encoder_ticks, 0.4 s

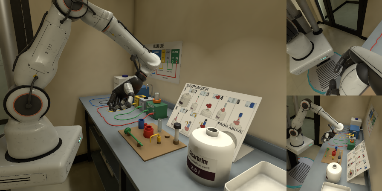R joints -26 20 105 -33 116 -133, 359 125 936, -22 -68 -70, -71 60 -36, 12, tips 24 43 155, 25 91 156, 9 62 106, -14 57 93, -30 55 84. Torso joints 444. Base. Camera 353 -560 1182, 17 96 -24, 99 -17 2
1752,2270,3240,1678,3366,533,12,24,43,155,25,91,156,9,62,106,-14,57,93,-30,55,84,444,0,0,2048

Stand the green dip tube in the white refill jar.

1605,2334,3210,1630,3316,390,12,24,43,155,25,90,156,9,62,106,-14,57,93,-30,55,84,444,0,0,2048
